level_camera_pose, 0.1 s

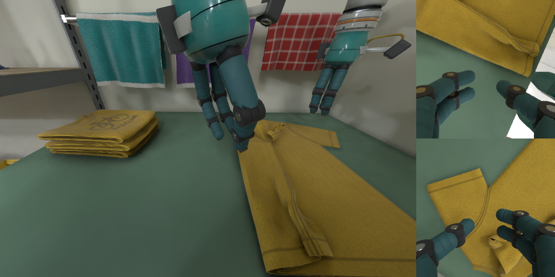R 283 105 343, 0 100 -1, -72 0 -69, 26, tips 0 -22 146, 12 21 147, -12 21 147. L 31 85 164, 26 97 0, 31 -8 -95, 25, tips 0 22 145, 12 -21 146, -12 -21 146. Base. Head 10 30. Camera 1064, 0 50 87, 100 0 0
R571526336500600499428500431026t500500500i500500500m500500500 L508521291526597500531492405025t500500500i500500500m500500500 B500500500 E500500

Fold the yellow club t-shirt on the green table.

R576527337500600500432500427026t500499500 L517523288530595501524493403026
